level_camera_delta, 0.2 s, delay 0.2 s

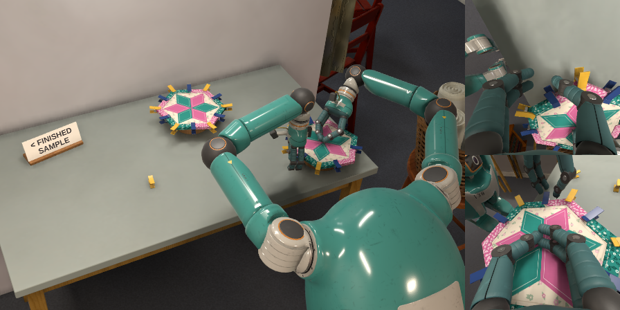R 350 1297 1538, -46 57 -69, -78 12 62, 0, tips 0 -9 144, 12 1 146, -12 -1 142. L 249 1312 1441, 0 100 0, -11 0 99, 28, tips 0 23 146, 12 -21 147, -12 -22 147. Base. Camera 2182, 3 67 74, 100 -5 0

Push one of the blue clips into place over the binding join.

R503513500500500498500t500501500i500500499m500506504 L513499514500500500501t500500500i500500500m500499500 B500500500
